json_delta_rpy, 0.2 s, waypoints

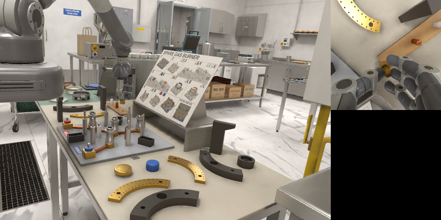R 529 492 107, 8 10 -99, 58 81 13, 9, tips 0 -14 175, 30 9 176, 0 18 179, -30 8 176. Base. Camera 66 -740 405, 49 83 -27, 87 -49 8

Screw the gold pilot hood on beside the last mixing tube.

{"arm": {"position": {"x": -24.9, "y": -53.8, "z": 10.0}, "rotation": {"roll": -0.2, "pitch": 0.6, "yaw": 28.4}, "grip": 0.00, "thumb": {"thumb_x": 0.0, "thumb_y": 7.9, "thumb_z": -3.0}, "index": {"index_x": 0.0, "index_y": -0.2, "index_z": 0.0}, "middle": {"middle_x": 0.0, "middle_y": -10.0, "middle_z": -3.1}, "ring": {"ring_x": 0.0, "ring_y": -1.1, "ring_z": -0.4}}}
